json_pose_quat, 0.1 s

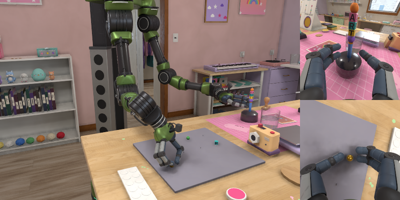R 474 -663 21, 41 -40 -82, -43 -88 21, 25, tips 0 -21 130, 12 20 130, -12 21 131. L 725 -65 83, 90 -42 -14, -43 -90 0, 44, tips 0 31 145, 12 -30 146, -12 -30 146. Base. Camera 635 -1369 467, -31 91 -28, 95 32 -2
{"right": {"position": [0.474, -0.663, 0.021], "rotation": [0.163, 0.937, -0.185, 0.249], "gripper": 0.025, "thumb": [0.000, -0.021, 0.130], "index": [0.012, 0.020, 0.130], "middle": [-0.012, 0.021, 0.131]}, "left": {"position": [0.725, -0.065, 0.083], "rotation": [0.144, 0.736, -0.165, 0.641], "gripper": 0.044, "thumb": [0.000, 0.031, 0.145], "index": [0.012, -0.030, 0.146], "middle": [-0.012, -0.030, 0.146]}, "base": [0.000, 0.000, 0.000]}

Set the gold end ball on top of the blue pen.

{"right": {"position": [0.473, -0.663, 0.016], "rotation": [0.164, 0.936, -0.185, 0.250], "thumb": [0.000, -0.021, 0.129], "middle": [-0.012, 0.021, 0.130]}, "left": {"position": [0.740, -0.072, 0.081], "rotation": [0.144, 0.737, -0.165, 0.640], "index": [0.012, -0.031, 0.146]}}
